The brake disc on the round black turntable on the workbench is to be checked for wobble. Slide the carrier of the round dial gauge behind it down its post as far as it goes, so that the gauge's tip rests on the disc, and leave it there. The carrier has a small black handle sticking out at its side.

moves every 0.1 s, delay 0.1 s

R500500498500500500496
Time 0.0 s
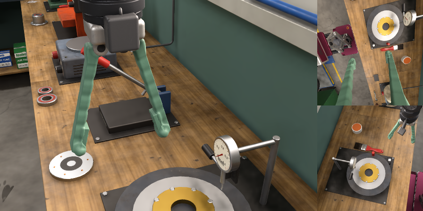C531 R485570346500600500594500534096e407476332

R503502505501500499500
R507505514501500497489
R512511526502500495500
R517516538503500492491
R520520546504500490500
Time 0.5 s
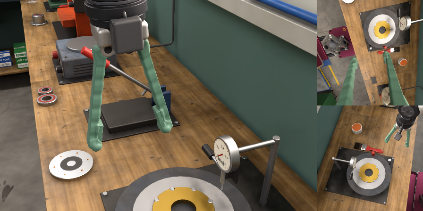C531 R490575357508600503594492534075e409477335

R520520546504500490492
R521521546504500490500
R521522545504500489491
R522523545505500489500
R522523544505500490492
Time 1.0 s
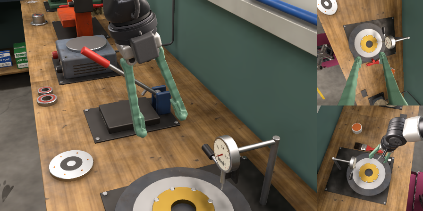C531 R501587382526596509590473533058e416482344

R523525542504500489500
R524528541504499489500
R523529536505499490500
R522529528504500491500
R518524518503500492500
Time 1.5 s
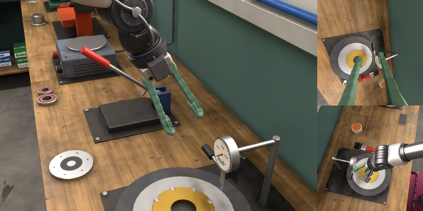C531 R514602403542590515584455531050e425492357

R513518510503500494500
R508510502
R504504498
hold
hold
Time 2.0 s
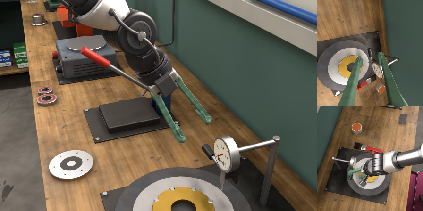C531 R517607406547587517582450530050e427495360

hold
hold
R501500497
R502500496
hold
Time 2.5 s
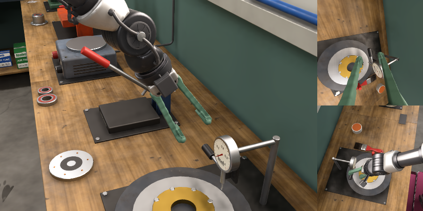C531 R517607406547587517581450530050e427495360

R501501498500500500500
hold
hold
R505507499
R510516501
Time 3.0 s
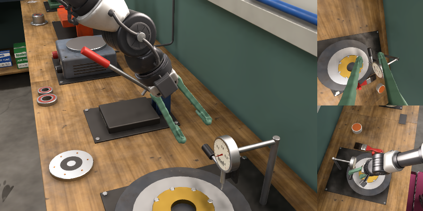C531 R518608406547587517581450530050e428496361

R514524503
R515528504
R515529504
R515527504
R512521503
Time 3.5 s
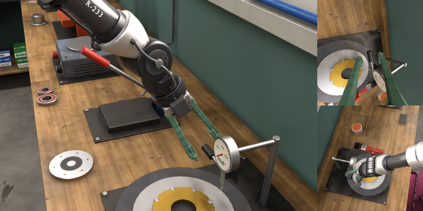C531 R526623409547587517582450530050e438507365

R508514501
R504506500
R501502499
hold
R500500498500500500460
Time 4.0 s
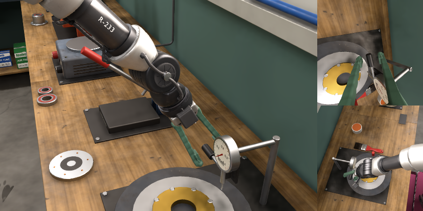C531 R528626409547587517581450530050e440511366

R500500498500500500460
R500500498500500500460
R501500498500500500480
hold
hold
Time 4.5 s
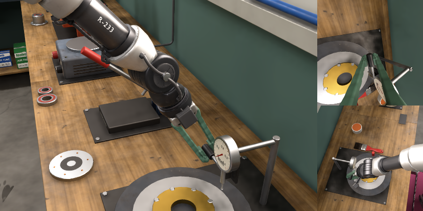C531 R528626409547587517581450530013e440511366

R501501498
R501506498
R501513498
R501520498
R501521498
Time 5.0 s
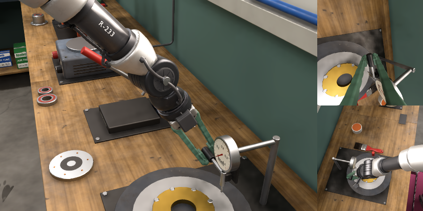C531 R528631409547586517581450530013e441513367

R501518498
R501515498
R501509498
hold
hold
